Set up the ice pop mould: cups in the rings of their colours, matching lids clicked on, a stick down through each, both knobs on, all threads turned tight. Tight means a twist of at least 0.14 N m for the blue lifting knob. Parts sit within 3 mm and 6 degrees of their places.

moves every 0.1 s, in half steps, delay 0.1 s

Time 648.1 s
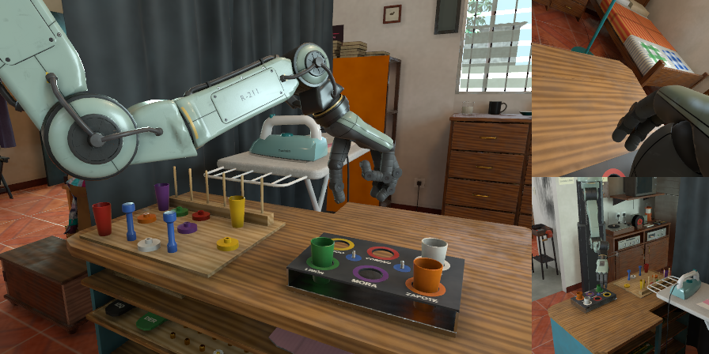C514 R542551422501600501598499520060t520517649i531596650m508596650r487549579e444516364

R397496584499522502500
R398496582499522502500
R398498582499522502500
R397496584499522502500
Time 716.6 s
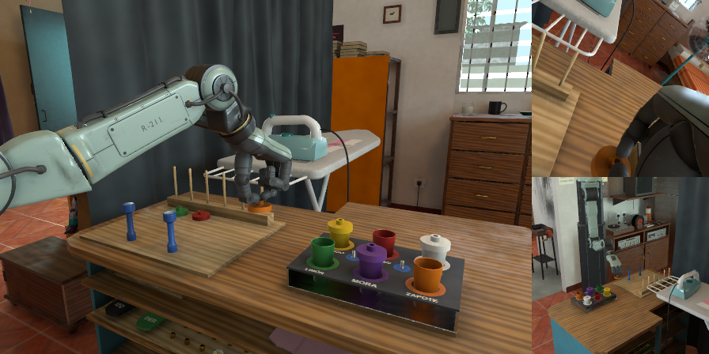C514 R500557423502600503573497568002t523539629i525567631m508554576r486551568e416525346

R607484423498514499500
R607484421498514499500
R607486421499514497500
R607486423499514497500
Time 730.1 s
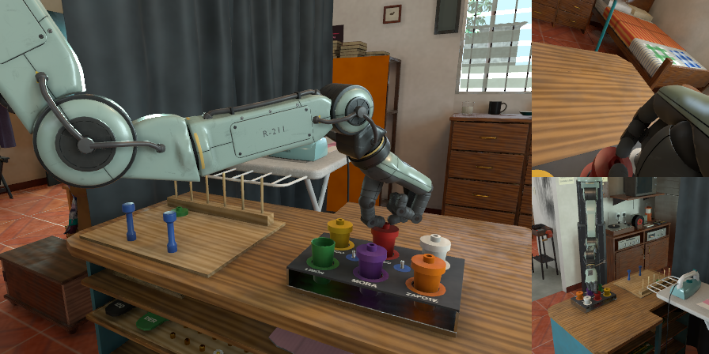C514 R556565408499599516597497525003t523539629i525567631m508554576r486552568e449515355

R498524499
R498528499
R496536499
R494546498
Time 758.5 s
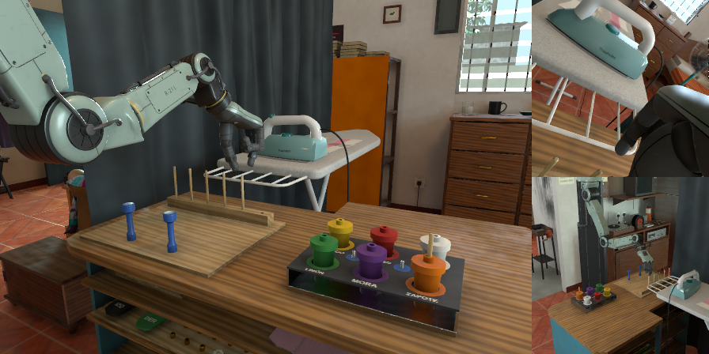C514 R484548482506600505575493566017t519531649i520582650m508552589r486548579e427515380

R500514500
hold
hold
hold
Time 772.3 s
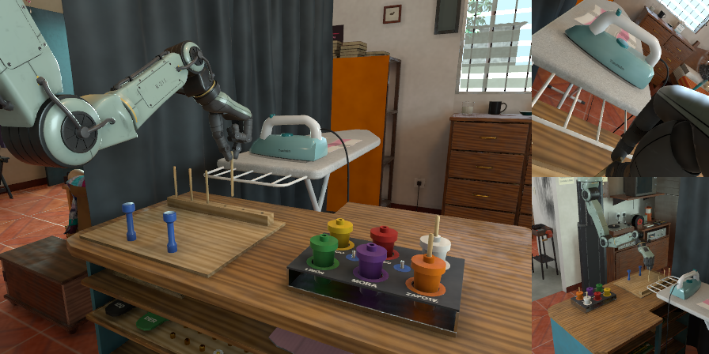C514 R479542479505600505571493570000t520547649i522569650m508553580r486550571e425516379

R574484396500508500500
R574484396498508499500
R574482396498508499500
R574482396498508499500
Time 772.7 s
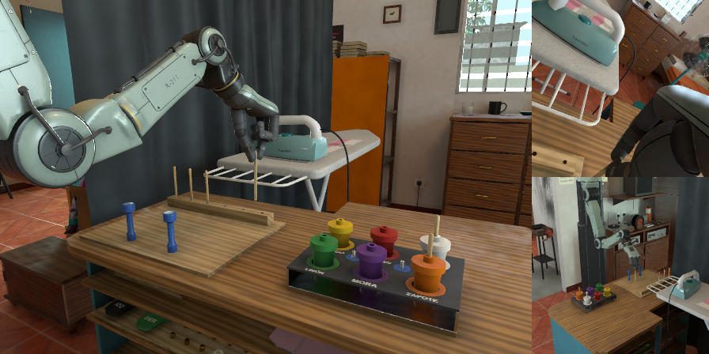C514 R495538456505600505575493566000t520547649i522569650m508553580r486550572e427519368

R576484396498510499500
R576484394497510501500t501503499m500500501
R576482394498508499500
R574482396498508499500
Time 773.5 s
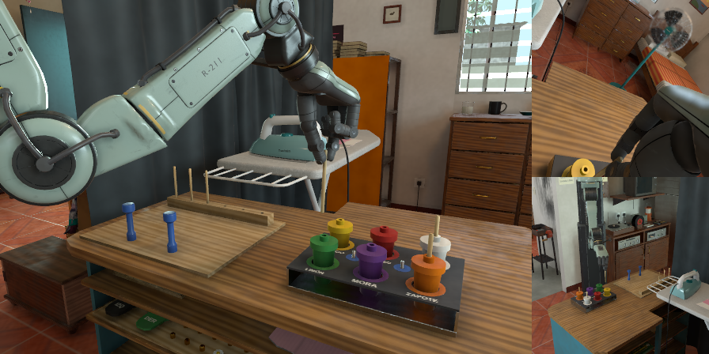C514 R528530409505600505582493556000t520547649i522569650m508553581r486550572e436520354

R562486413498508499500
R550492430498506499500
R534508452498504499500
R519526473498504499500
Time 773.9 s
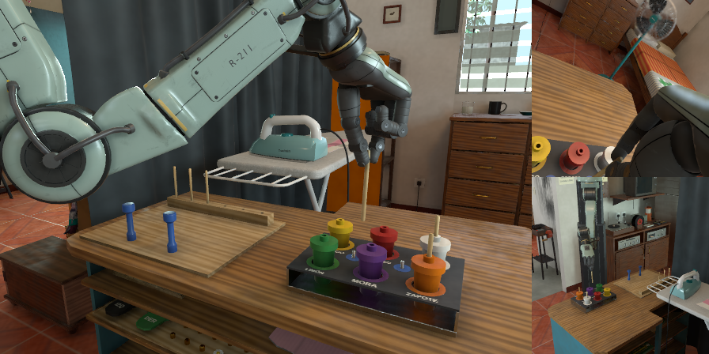C514 R541528392506600504585493552000t520547649i522569650m508553581r486550572e444518350

R508532488
R501530498
R499516502
hold
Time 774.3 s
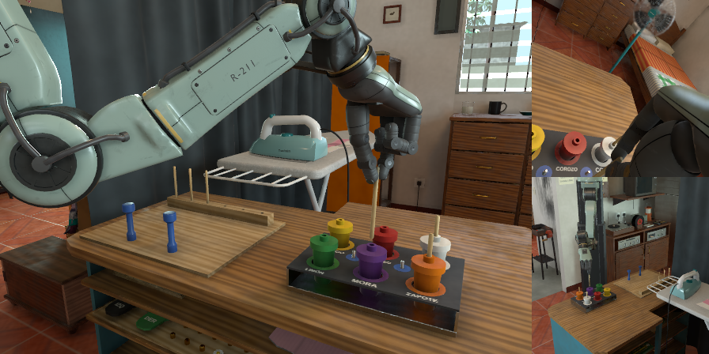C514 R543534389506600503586494551000t520547649i522569650m508553581r486550572e443519348

R500500500500502500500
hold
hold
R501504498
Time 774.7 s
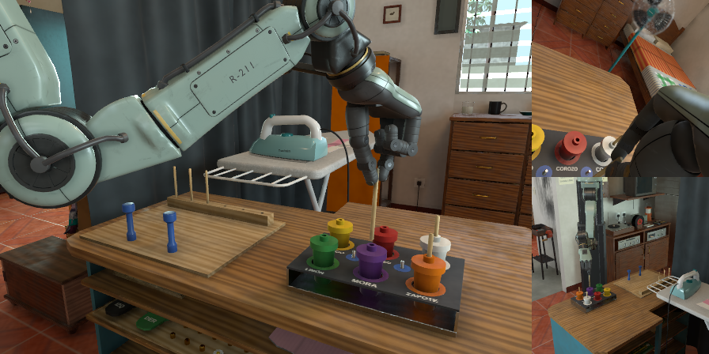C514 R543534389506600503586493550000t520547649i522569650m508553581r486550572e442519348

R501508498
R501510498
R500510500
R500510500
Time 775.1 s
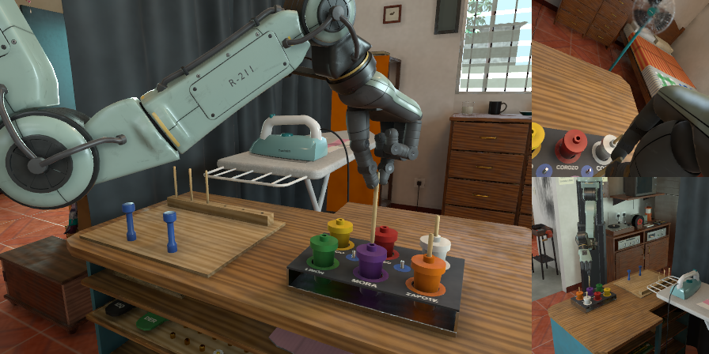C514 R543536389506600503586493550000t520547649i522569650m508553581r486550572e442519348

R500510500
R500506500
hold
hold
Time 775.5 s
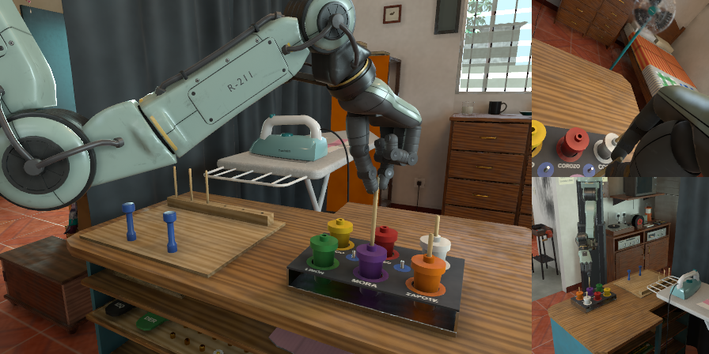C514 R543538389506600503586493550000t520547649i522569650m508553581r486550572e441519348

R498510499501500498500
R496520501
R496532501499500496500
R496544501
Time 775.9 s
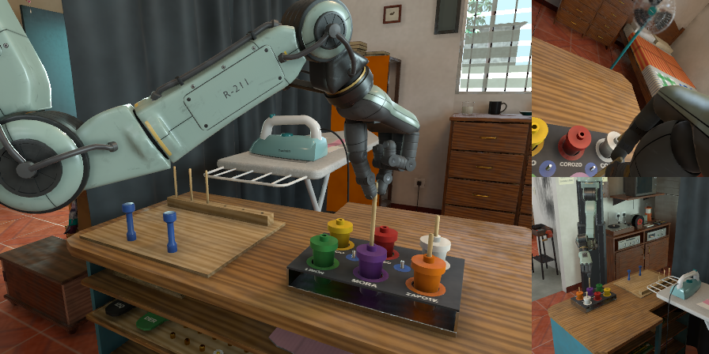C514 R543540389507600503586492550000t520547649i522569650m508553581r486550572e439520348

R498556499499500497500
R500558500
R500550500
R500536500
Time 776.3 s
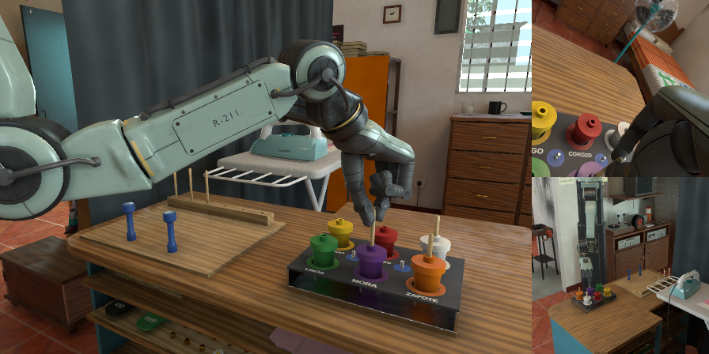C514 R542553389508600503586492550000t520547649i522569650m508553581r486550572e434521346

R501522498
R499514497
R498506499
R500502500
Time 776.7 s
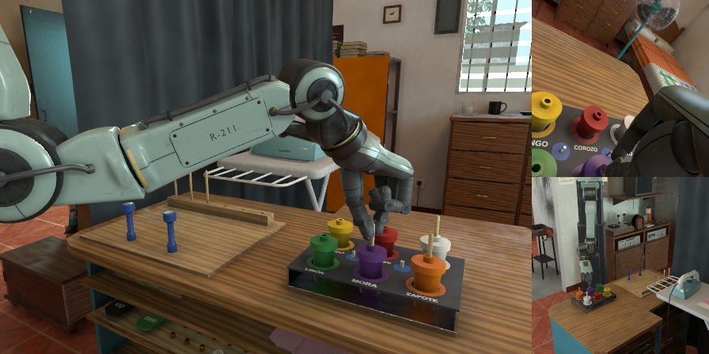C514 R542557389509600503586491550000t520547649i522569650m508553581r486550572e433522346

hold
hold
Rt500503499
R500498500t500501500i500499500
Rt500499500i500501500
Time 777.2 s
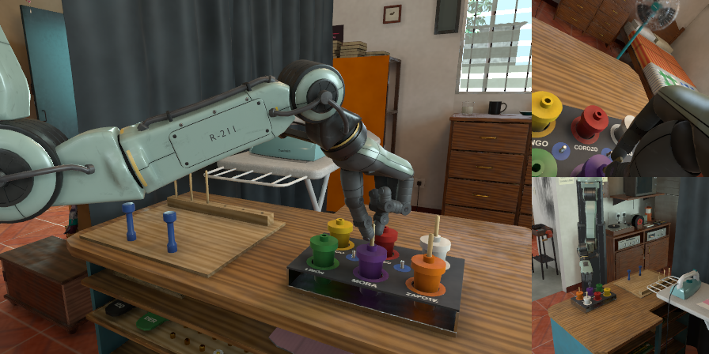C514 R542557389509600503586491550000t520547649i522569650m508553581r486550572e433522346

R500496500
R500484500t500499500i500501500
R499472502t500499500i500501500
R497456503500498500500t500497500i499503500
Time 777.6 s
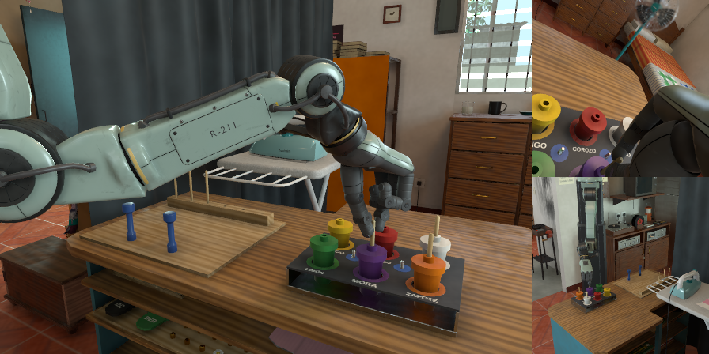C514 R542555389509600503586491550000t520546649i522571650m508553581r486550572e433522346

R493448508500496500500t500491500i499507500m500500502r500499502
R481462527500494500500t500488500i499510500r500499505
R463484549500494500500t500488500i499510500m500501504r500499506
R445496573499494502500i499505500m500501504r500499505
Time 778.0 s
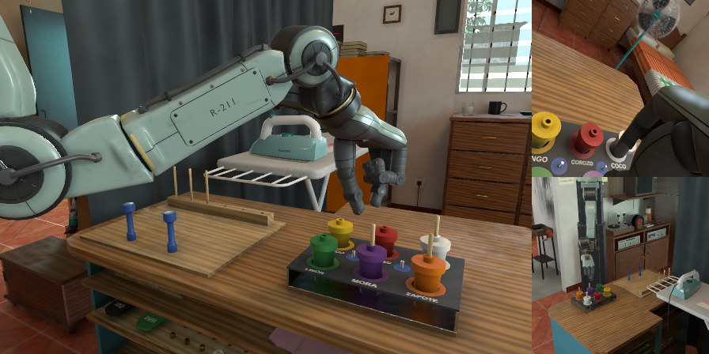C514 R539546393509600503584491553011t520536649i521579650m508553583r486549575e434521347

R431496591501492503500m500500503
R424498599502490501500m499500503r500500502
R421498601500490500500i500499500
R421496603499490502500m500500502
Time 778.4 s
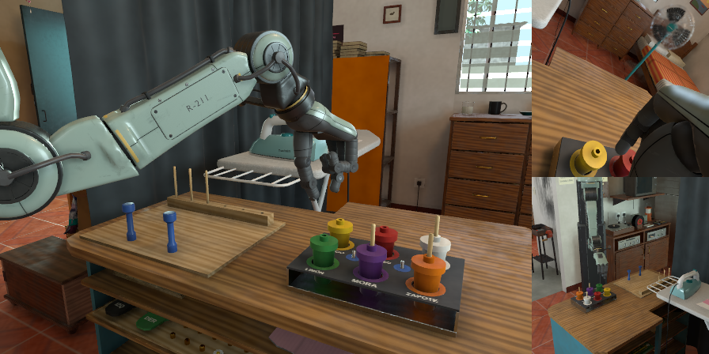C514 R524546413508600503581491558018t520531649i520582650m508553587r486548579e428523350

R420498604501490503500
R420498604501490503500m500499502
R421498603501490503500
R421496603502488501500
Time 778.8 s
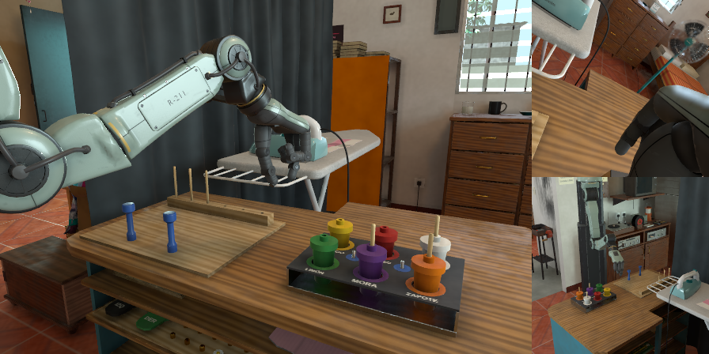C514 R506545436507600503577492564018t520530649i520582650m508553589r486549580e425523355

R422496603502488501500
R422496603501490503500
R420498604501490503500
R420496604501490503500
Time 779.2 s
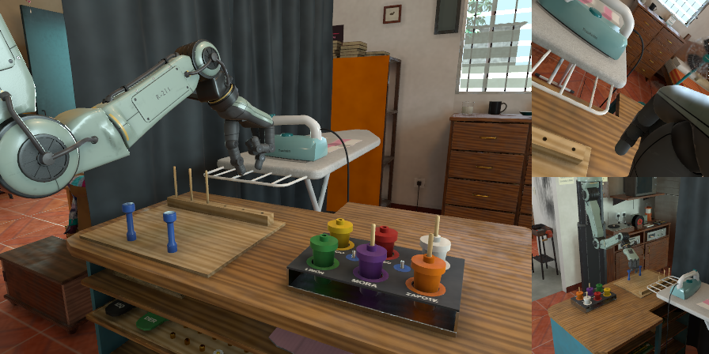C514 R488544459506600504571493570018t520530649i520582650m508552589r486549580e424521363

R421496603502490501500
R421496603502490501500
R423496601501490503500
R433496590501490503500
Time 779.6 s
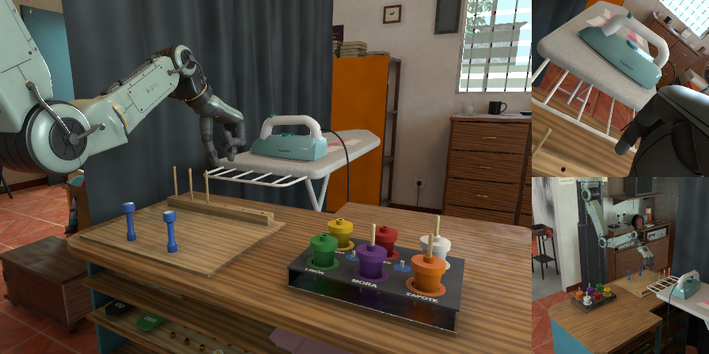C514 R470544482506600505566493575018t520530649i520582650m508552589r486549580e423517376

R442500574502492501500
R461512550502494501500
R476526530502494501500
R489532513
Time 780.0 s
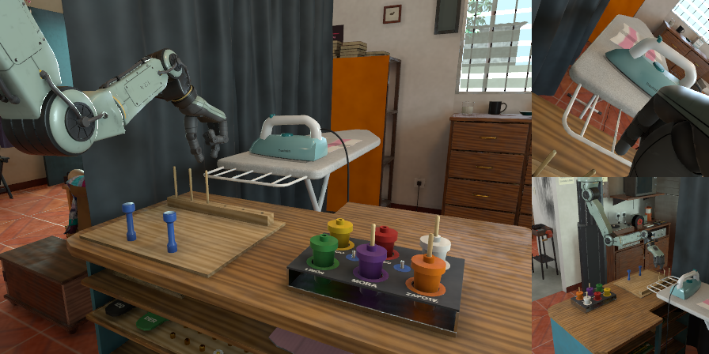C514 R459545497505600505562493578018t520530649i520582650m508552589r486549580e421513386

R499530504
hold
R501504498500498500500
hold
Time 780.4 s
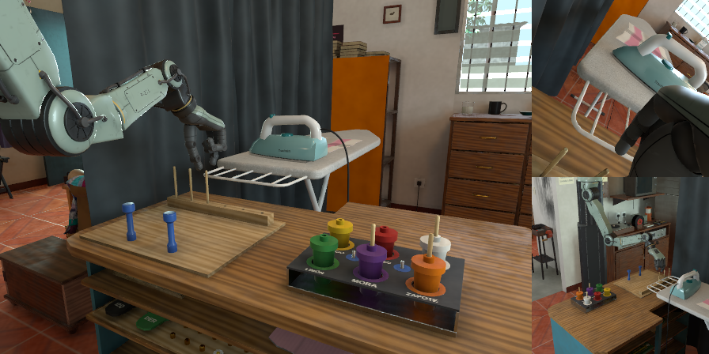C514 R458550498504600505561493579018t520530649i520582650m508552589r486549580e420513386

hold
R502508501t500502500i500499500
R502516501t500505500i500496500
R501524498
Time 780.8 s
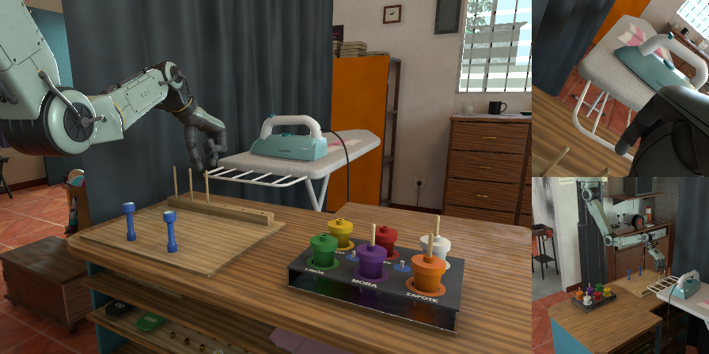C514 R458551498504600505560493579016t520531649i520581650m508552589r486549580e420513386

R501530498t500504500i501495500
R500526500t500504500i501495500
R500518500i500495500
Rt500504500i500495500
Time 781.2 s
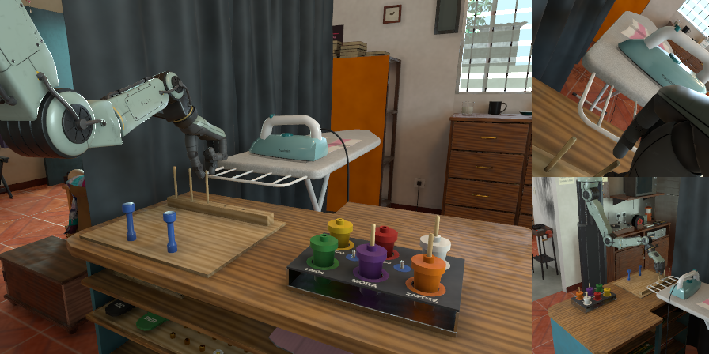C514 R458557498504600505561493579008t520537649i521575650m508552589r486549580e420513385

Rt499504500i500495500
R500500500t500504500i501495500
Rt500504500i501495500
Rt500504500i501495500
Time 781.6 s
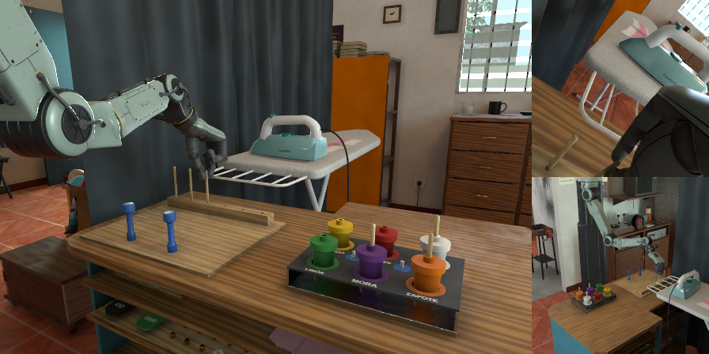C514 R458558498505600505560493579000t520542649i522569650m508552589r486549580e420514385

Rt500504500i500495500
Rt500501500i500497500
Rt500504498i500496498m500500499r500500499
R500498500t501508497i502493497m500500496r500500497
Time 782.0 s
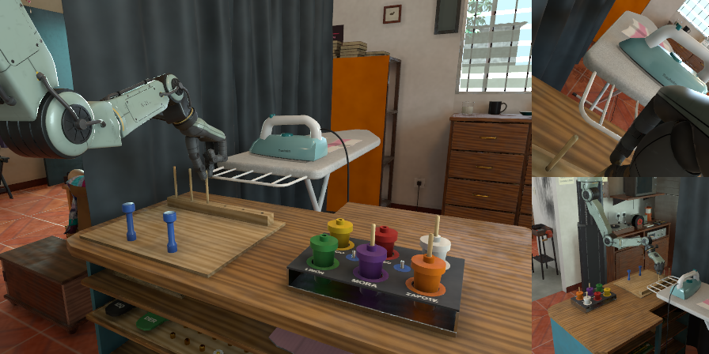C514 R458558498505600505561493579000t520543649i522566651m508552589r486549580e420514385

R500488500i501493497r500500496
R500474500t501507498i501494498m500500496
R500460500t501505499m500500496r500500497
R501454498i501495499m500500496r500500497
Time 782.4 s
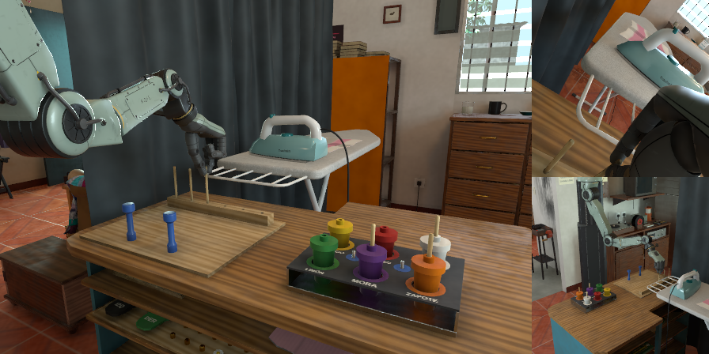C514 R458554498505600506561493579000t520544648i522566650m508553585r486549576e420513385

R512464489500502500500i501496499m500500496r500500497
R524478478499504502500m500500497r500501497
R545486458499504502500t500504499
R565486441500506500500r500501499
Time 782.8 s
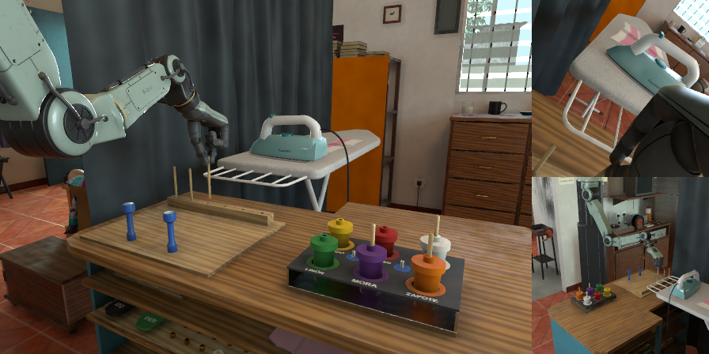C514 R462547494504600506562493578000t520544649i522566650m508553580r486549572e421513385

R582488423500508500500
R591484414498508499500t501504499m500500501
R594484411498508499500
R595484413500508500500
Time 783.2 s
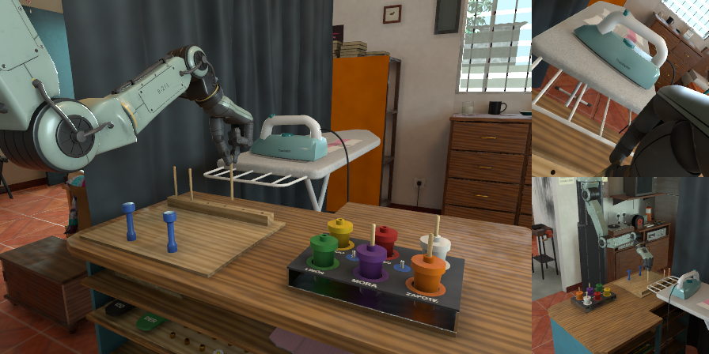C514 R480544477504600505566493575000t519544649i522566650m508553580r486550571e425517377

R596484411500508500500
R594484411498510499500
R594484411498510499500
R595484413498508499500
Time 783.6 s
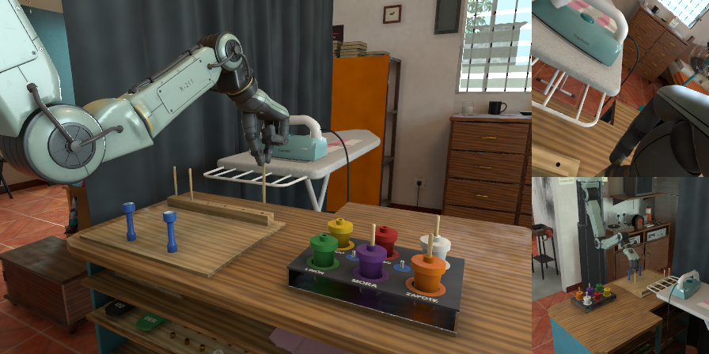C514 R501540457504600505571493570000t520544649i522566650m508553581r486550571e430518369

R595484413498508499500
R595482413498508499500
R594482411498508499500
R594484411501510498500
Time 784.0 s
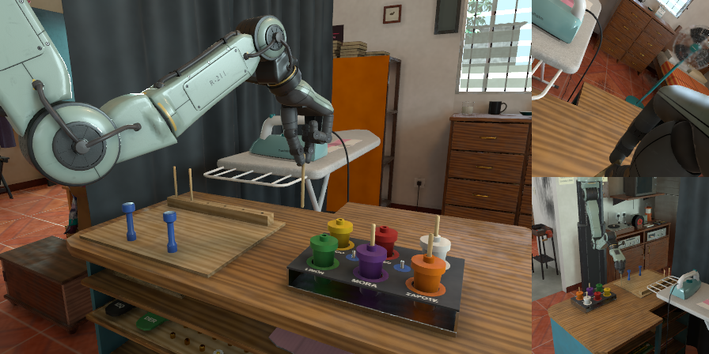C514 R523536438505600504575494566000t520544649i522566650m508553581r486550571e438517364

R595484413501510498500
R593484414498508499500i500497499r500500501
R585484420498508499500
R573488431498508499500
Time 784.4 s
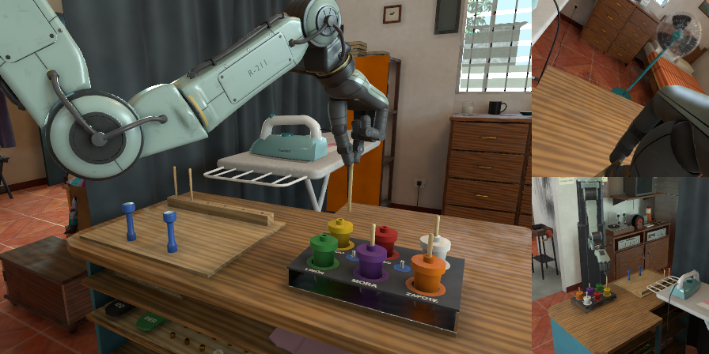C514 R543533419505600504579493561000t520544649i522566650m508553581r486550572e448515360

R554492450
R536498467501504498500
R516512484
R504520495
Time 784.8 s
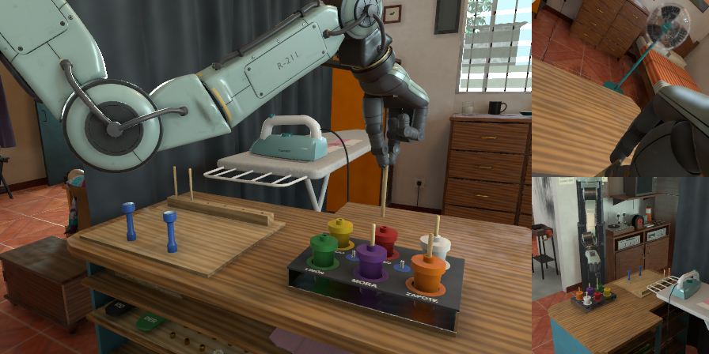C514 R554532408505600504581493558000t520544649i522566650m508553581r486550572e456512357

R499514502
R499504502
hold
hold
R500502500
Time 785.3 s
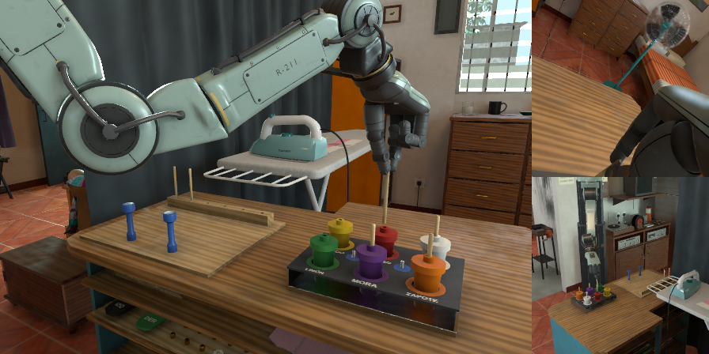C514 R554534408506600504581493558000t520544649i522566650m508553581r486550572e455512357

R502506501
R502508501
R500508500
R500510500
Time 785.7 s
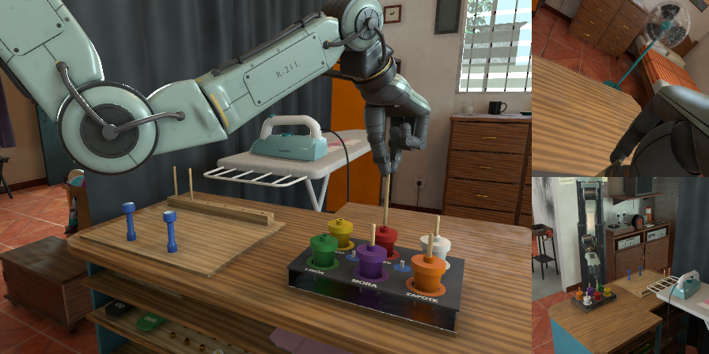C514 R555536409506600504581493558000t520544649i522566650m508553581r486550572e455512357

R500512500
hold
hold
hold
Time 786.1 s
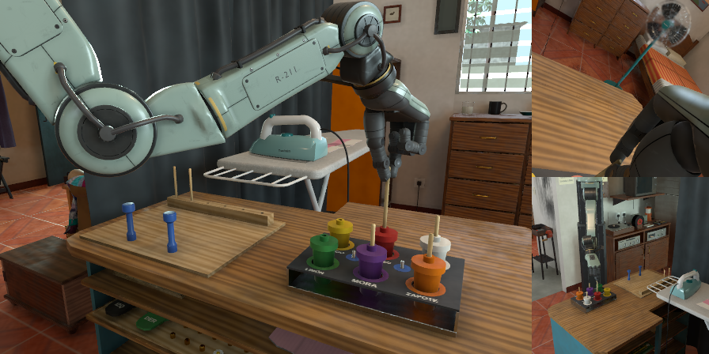C514 R554538409506600504581493558000t520544649i522566650m508553581r486550572e454513356

R500510500
R500522500498500499500
R497534501
R499542502498500499500
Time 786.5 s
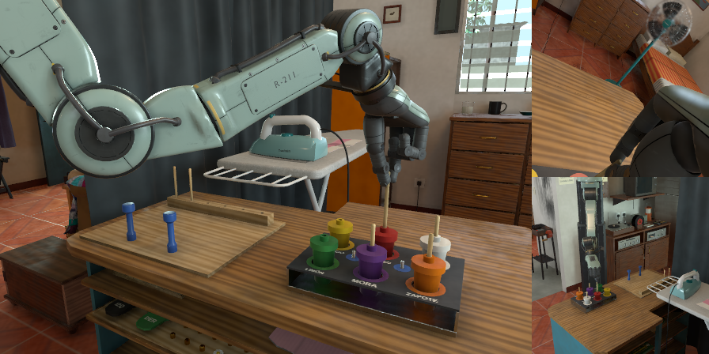C514 R554541409506600503581493558000t520544649i522566650m508553581r486550572e453513356

R500552500
R500558500
R498552499
R500536500
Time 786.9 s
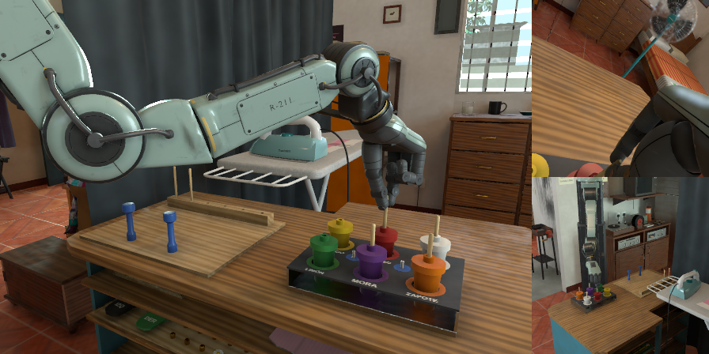C514 R554552409506600503581494558000t520544649i522566650m508553581r486550572e451514356

R500522500
R501514498
hold
R500502500
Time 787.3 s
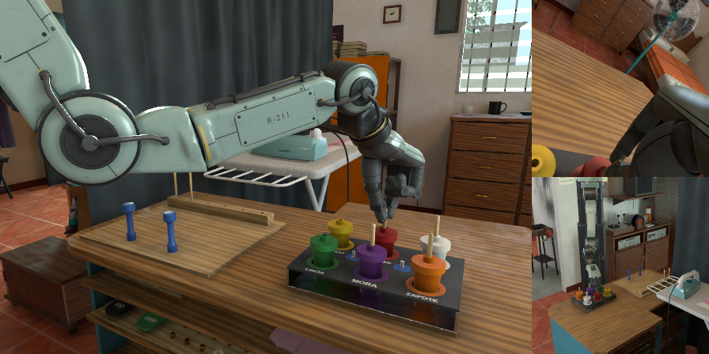C514 R554557409506600503581494558000t520544649i522566650m508553581r486550572e450515355

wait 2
R500498500t501503499
Rt500501500i500499500
R500498500t500499500i500501500
R500494500
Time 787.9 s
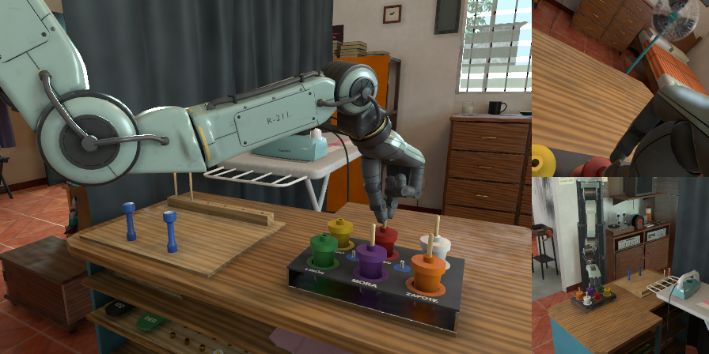C514 R554557409506600503581494558000t520544649i522566650m508553581r486550572e450515355

R500484500t500499500i500501500
R500470500t500499500i500501500
R500448500500498500500t500497500i499503500
R497430503500496500500t500494500i499508500m500500502r500499502
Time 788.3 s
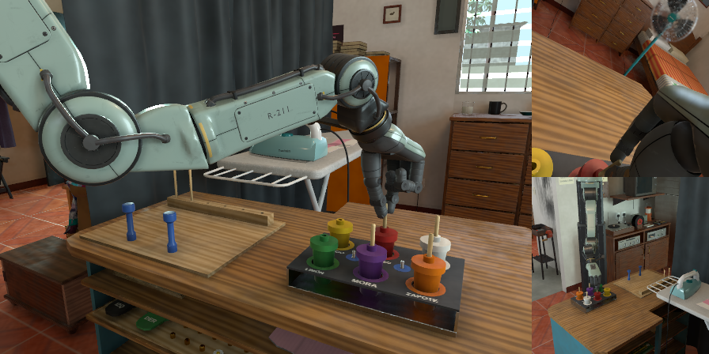C514 R554554409506600503581493558000t519542649i522568650m508553581r486550572e450515355

R480436517500494500500t500491500i498511500m500501504r500499505
R459456535499494502500t500490500i498511500m500501504r500499506
R438478556499494502500i499507500m500501504
R422492573500492500500t500497500r500500503
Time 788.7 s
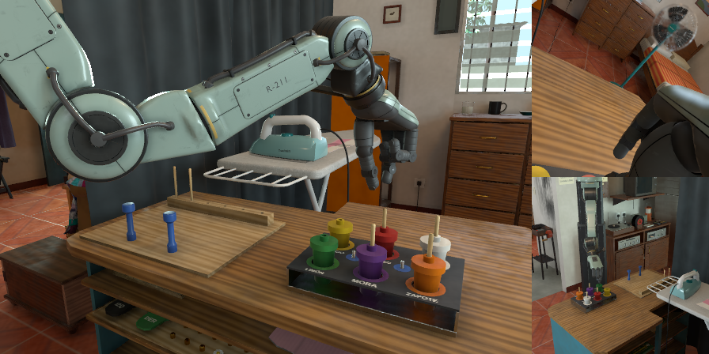C514 R550541412506600503579493561013t519534649i520578650m508553584r486549577e451514357

R408498582500492500500m500500502
R403498584499492502500m500500502
R403496586501490503500
R402498588502490501500m500499502
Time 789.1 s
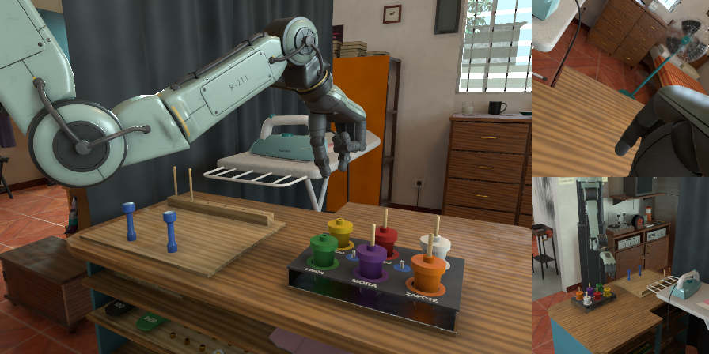C514 R531539430506600503576493565018t519531649i520581650m508554587r486549579e441517361

R402498588502492501500
R403498586499492502500
R403496586499490502500
R402496588502490501500
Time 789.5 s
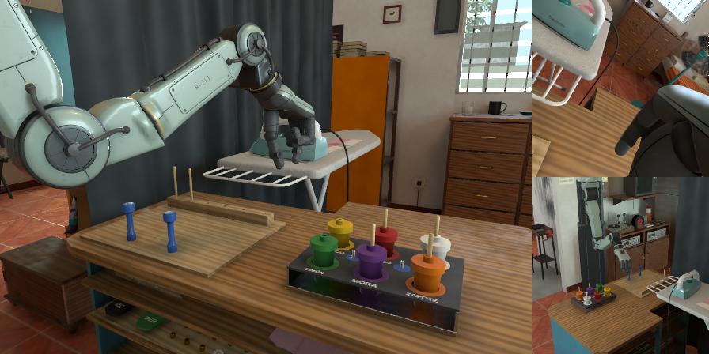C514 R509539449506600503571493570018t519531649i520581650m508553589r486549579e433518366

R403498586502492501500
R403498586501492503500
R403496586501490503500
R403498586502490501500
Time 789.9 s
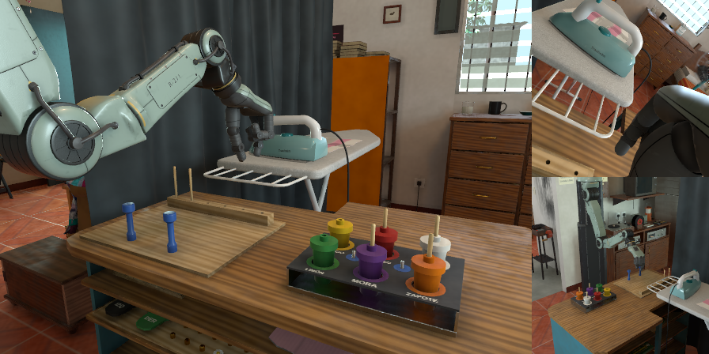C514 R487538468505600504566493574018t519531649i520581650m508553589r486549580e428518372

R403498586502490501500
R403498586500492500500
R405496585502492501500
R408496582501490503500
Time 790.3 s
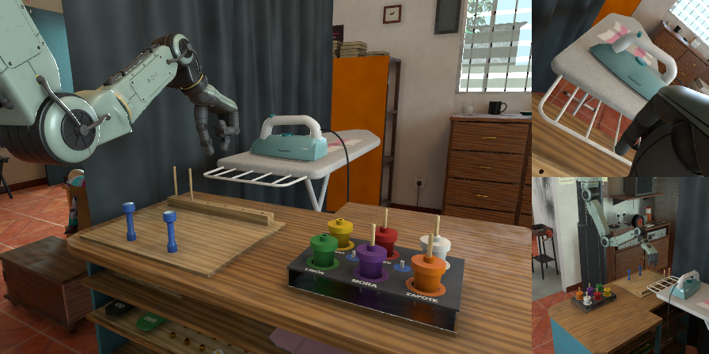C514 R465538488505600504561493579018t519531649i520581650m508553589r486549580e422514383

R420502571501492503500
R438514556502494501500
R462540532502494501500
R483558513502494501500
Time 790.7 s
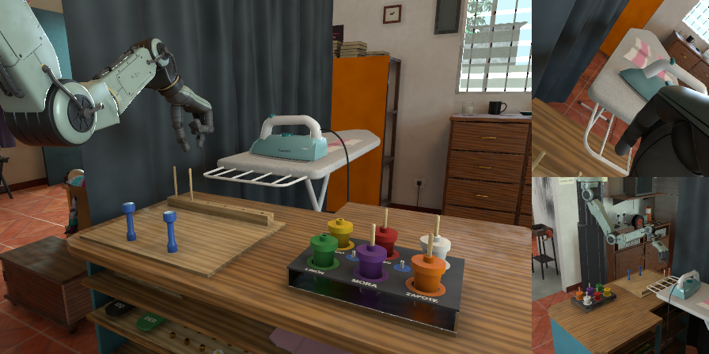C514 R448539503504600505557494582017t519531649i520581650m508553589r486549580e418510392

R497554503502496501500
R503538499
R503518499
R501506498
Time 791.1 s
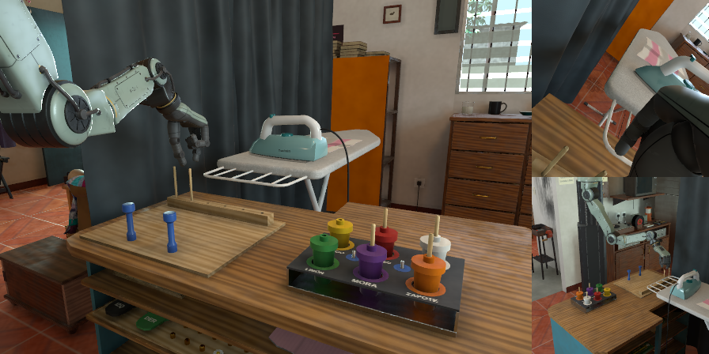C514 R445549505504600505554493584017t519531649i520581650m508553589r486549580e417511391

hold
hold
R503508499t500502500i500497500
R500516500t501506500i501494500
